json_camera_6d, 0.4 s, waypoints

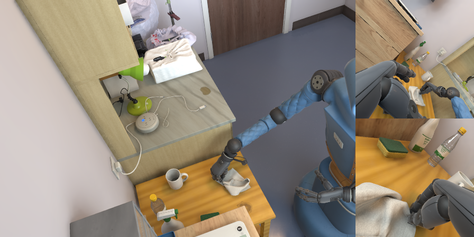R 231 322 1549, 16 67 73, -85 46 -24, 0, tips 16 40 124, 24 52 125, 6 52 125, -13 48 121. L 564 273 1253, -53 -46 71, 77 -61 18, 96, tips 17 13 122, 29 -106 124, 6 -107 125, -18 -107 121. Camera 1914, -19 -65 -74
{"right": {"position": [0.231, 0.322, 1.549], "rotation": [0.494, 0.585, -0.643, -0.855, 0.462, -0.237], "gripper": 0.000, "thumb": [0.016, 0.040, 0.124], "index": [0.024, 0.052, 0.125], "middle": [0.006, 0.052, 0.125], "ring": [-0.013, 0.048, 0.121]}, "left": {"position": [0.564, 0.273, 1.253], "rotation": [-0.355, -0.643, -0.679, 0.768, -0.615, 0.180], "gripper": 0.096, "thumb": [0.017, 0.013, 0.122], "index": [0.029, -0.106, 0.124], "middle": [0.006, -0.107, 0.125], "ring": [-0.018, -0.107, 0.121]}}

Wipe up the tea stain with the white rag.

{"right": {"position": [0.232, 0.302, 1.527], "rotation": [0.499, 0.587, -0.638, -0.854, 0.457, -0.248], "gripper": 0.000, "thumb": [0.019, 0.065, 0.115], "index": [0.023, 0.037, 0.119], "middle": [0.006, 0.046, 0.121], "ring": [-0.012, 0.048, 0.121]}, "left": {"position": [0.563, 0.273, 1.254], "rotation": [-0.352, -0.642, -0.681, 0.769, -0.613, 0.181], "gripper": 0.096, "thumb": [0.017, 0.013, 0.122], "index": [0.029, -0.106, 0.124], "middle": [0.006, -0.107, 0.125], "ring": [-0.018, -0.107, 0.121]}}
